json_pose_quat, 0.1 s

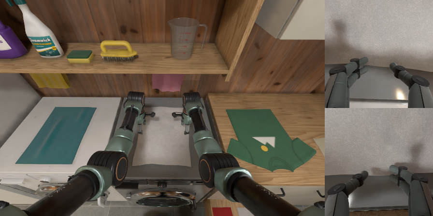R 595 -134 898, 0 0 -100, 100 -1 0, 47, tips 0 -33 145, 12 32 147, -12 32 146. L 597 120 898, 0 0 -100, -100 0 0, 48, tips 0 33 146, 12 -32 147, -12 -32 147. Base. Head 0 48. Camera 134 0 1589, 67 0 -75, 0 -100 0
{"right": {"position": [0.595, -0.134, 0.898], "rotation": [0.001, 0.711, 0.703, -0.001], "gripper": 0.047, "thumb": [0.000, -0.033, 0.145], "index": [0.012, 0.032, 0.147], "middle": [-0.012, 0.032, 0.146]}, "left": {"position": [0.597, 0.120, 0.898], "rotation": [0.001, 0.705, -0.709, -0.002], "gripper": 0.048, "thumb": [0.000, 0.033, 0.146], "index": [0.012, -0.032, 0.147], "middle": [-0.012, -0.032, 0.147]}, "base": [0.000, 0.000, 0.000], "head": [-0.002, 0.837]}

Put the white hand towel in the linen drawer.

{"right": {"position": [0.594, -0.135, 0.883], "rotation": [0.001, 0.711, 0.703, 0.000], "index": [0.012, 0.032, 0.146]}, "left": {"position": [0.598, 0.119, 0.884]}}
